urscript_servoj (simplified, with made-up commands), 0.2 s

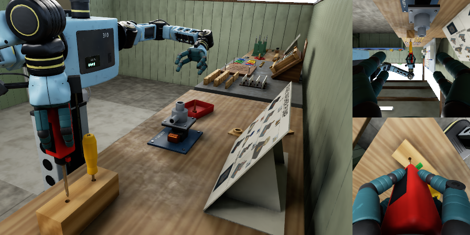R joints 124 92 -105 108 -82 107 64, 375 -441 1077, -1 4 -100, -70 72 4, 16, tips 21 -15 128, 19 17 130, -19 16 130, -19 -17 130. L joints 67 93 -69 113 -25 71 6, 382 234 1097, 0 -91 -42, 100 -1 1, 80, tips 19 48 131, 19 -48 131, -19 -48 131, -19 47 131. Torso joints 711. Base. Camera 762 -772 1326, -36 85 -39, 91 41 5
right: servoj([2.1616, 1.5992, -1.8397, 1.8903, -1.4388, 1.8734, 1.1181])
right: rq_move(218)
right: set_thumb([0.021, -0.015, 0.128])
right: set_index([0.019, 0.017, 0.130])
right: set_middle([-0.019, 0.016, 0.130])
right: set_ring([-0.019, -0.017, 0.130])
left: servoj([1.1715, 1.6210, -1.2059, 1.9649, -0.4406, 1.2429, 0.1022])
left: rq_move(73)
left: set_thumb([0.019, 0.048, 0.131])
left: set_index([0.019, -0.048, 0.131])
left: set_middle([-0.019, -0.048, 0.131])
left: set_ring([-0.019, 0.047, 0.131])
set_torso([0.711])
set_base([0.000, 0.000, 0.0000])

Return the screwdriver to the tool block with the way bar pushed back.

right: servoj([2.1432, 1.6242, -1.8489, 1.9074, -1.4520, 1.8429, 1.1080])
right: rq_move(251)
right: set_thumb([0.018, 0.013, 0.112])
right: set_index([0.021, -0.026, 0.099])
right: set_middle([-0.017, -0.025, 0.100])
right: set_ring([-0.017, 0.026, 0.099])
left: servoj([1.1712, 1.6215, -1.2063, 1.9647, -0.4401, 1.2432, 0.1011])
left: set_thumb([0.019, 0.048, 0.132])
left: set_ring([-0.019, 0.048, 0.131])
